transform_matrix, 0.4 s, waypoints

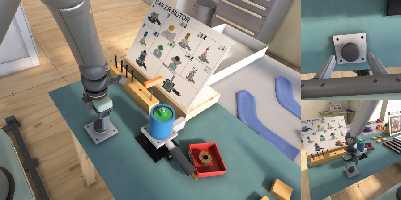R 399 104 891, 0 0 -100, 0 -100 0, 72. Camera 200 -342 1474, 49 51 -71, 78 -62 9
matrix: 1.000 -0.001 -0.002 0.399 -0.001 -1.000 -0.005 0.104 -0.002 0.005 -1.000 0.891; gripper: 0.072

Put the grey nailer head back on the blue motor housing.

matrix: 1.000 0.000 -0.002 0.398 0.000 -1.000 -0.004 0.105 -0.002 0.004 -1.000 0.846
